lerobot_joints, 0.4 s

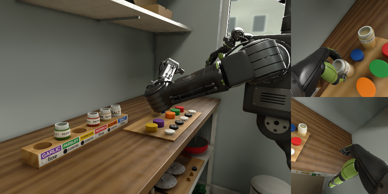R joints 87 78 -60 113 -101 85 -147, 453 -369 255, 0 -1 -100, 100 0 0, 96, tips 15 -12 123, 21 106 124, 4 106 125, -13 107 122, -28 104 102. L joints 64 15 -60 89 32 -87 52, 575 21 84, 0 0 -100, -100 10 0, 44, tips 16 -16 124, 24 -76 125, 6 -75 125, -10 -40 63, -21 -39 57. Torso joints 421. Base. Camera -132 811 333, 69 -69 -21, -70 -71 2
{"right_j1.pos": 87.1, "right_j2.pos": 77.8, "right_j3.pos": -60.1, "right_j4.pos": 112.9, "right_j5.pos": -101.1, "right_j6.pos": 84.8, "right_j7.pos": -146.7, "right_grip.pos": 100, "right_thumb_x.pos": 15.0, "right_thumb_y.pos": -12.0, "right_thumb_z.pos": 123.1, "right_index_x.pos": 21.1, "right_index_y.pos": 105.6, "right_index_z.pos": 124.2, "right_middle_x.pos": 4.0, "right_middle_y.pos": 106.3, "right_middle_z.pos": 125.3, "right_ring_x.pos": -12.5, "right_ring_y.pos": 106.7, "right_ring_z.pos": 121.6, "right_little_x.pos": -28.1, "right_little_y.pos": 104.4, "right_little_z.pos": 102.2, "left_j1.pos": 63.6, "left_j2.pos": 15.4, "left_j3.pos": -60.1, "left_j4.pos": 89.0, "left_j5.pos": 32.2, "left_j6.pos": -87.2, "left_j7.pos": 51.8, "left_grip.pos": 46, "left_thumb_x.pos": 15.5, "left_thumb_y.pos": -16.2, "left_thumb_z.pos": 124.2, "left_index_x.pos": 24.0, "left_index_y.pos": -75.6, "left_index_z.pos": 125.2, "left_middle_x.pos": 6.3, "left_middle_y.pos": -74.9, "left_middle_z.pos": 125.3, "left_ring_x.pos": -9.6, "left_ring_y.pos": -40.1, "left_ring_z.pos": 63.3, "left_little_x.pos": -20.9, "left_little_y.pos": -39.1, "left_little_z.pos": 57.2, "t1.pos": 421.2, "forward.pos": 0.0, "left.pos": 0.0, "turn_left.pos": 0.0}

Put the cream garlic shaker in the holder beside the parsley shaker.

{"right_j1.pos": 87.1, "right_j2.pos": 77.7, "right_j3.pos": -60.1, "right_j4.pos": 113.0, "right_j5.pos": -101.1, "right_j6.pos": 84.8, "right_j7.pos": -146.6, "right_grip.pos": 100, "right_thumb_x.pos": 14.9, "right_thumb_y.pos": -12.0, "right_thumb_z.pos": 123.1, "right_index_x.pos": 21.1, "right_index_y.pos": 105.6, "right_index_z.pos": 124.3, "right_middle_x.pos": 3.9, "right_middle_y.pos": 106.3, "right_middle_z.pos": 125.3, "right_ring_x.pos": -12.6, "right_ring_y.pos": 106.7, "right_ring_z.pos": 121.6, "right_little_x.pos": -28.2, "right_little_y.pos": 104.3, "right_little_z.pos": 102.2, "left_j1.pos": 65.6, "left_j2.pos": 23.8, "left_j3.pos": -56.2, "left_j4.pos": 95.9, "left_j5.pos": 38.4, "left_j6.pos": -90.5, "left_j7.pos": 49.1, "left_grip.pos": 30, "left_thumb_x.pos": 17.5, "left_thumb_y.pos": -42.2, "left_thumb_z.pos": 118.2, "left_index_x.pos": 22.0, "left_index_y.pos": -60.6, "left_index_z.pos": 122.2, "left_middle_x.pos": 6.3, "left_middle_y.pos": -59.9, "left_middle_z.pos": 121.3, "left_ring_x.pos": -9.6, "left_ring_y.pos": -40.1, "left_ring_z.pos": 58.7, "left_little_x.pos": -20.7, "left_little_y.pos": -39.6, "left_little_z.pos": 53.7, "t1.pos": 421.2, "forward.pos": 0.0, "left.pos": 0.0, "turn_left.pos": 0.0}
